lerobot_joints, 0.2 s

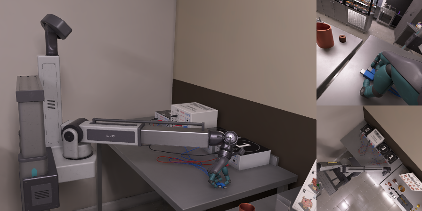R joints 35 93 311 -35 -108 140, 599 -543 -1, 8 -31 -95, -100 -8 -6, 21, tips 17 20 106, 17 76 105, 7 35 83, -8 30 72, -18 31 64. Torso joints 452. Base. Camera -189 -1574 683, 40 89 -24, 92 -40 3
{"j1.pos": 35.4, "j2.pos": 92.8, "j3.pos": 310.6, "j4.pos": -35.5, "j5.pos": -107.7, "j6.pos": 140.0, "grip.pos": 22, "thumb_x.pos": 16.6, "thumb_y.pos": 19.9, "thumb_z.pos": 105.8, "index_x.pos": 16.9, "index_y.pos": 76.2, "index_z.pos": 105.0, "middle_x.pos": 6.7, "middle_y.pos": 35.2, "middle_z.pos": 82.6, "ring_x.pos": -8.2, "ring_y.pos": 30.1, "ring_z.pos": 72.3, "little_x.pos": -17.7, "little_y.pos": 30.7, "little_z.pos": 64.3, "t1.pos": 451.6, "forward.pos": 0.0, "left.pos": 0.0, "turn_left.pos": 0.0}

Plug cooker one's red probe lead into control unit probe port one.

{"j1.pos": 35.4, "j2.pos": 93.2, "j3.pos": 310.7, "j4.pos": -35.5, "j5.pos": -108.0, "j6.pos": 139.8, "grip.pos": 22, "thumb_x.pos": 16.5, "thumb_y.pos": 19.9, "thumb_z.pos": 105.8, "index_x.pos": 17.0, "index_y.pos": 76.1, "index_z.pos": 105.0, "middle_x.pos": 6.7, "middle_y.pos": 36.2, "middle_z.pos": 86.6, "ring_x.pos": -8.2, "ring_y.pos": 30.9, "ring_z.pos": 74.8, "little_x.pos": -17.8, "little_y.pos": 31.6, "little_z.pos": 66.2, "t1.pos": 451.6, "forward.pos": 0.2, "left.pos": 0.1, "turn_left.pos": 0.0}
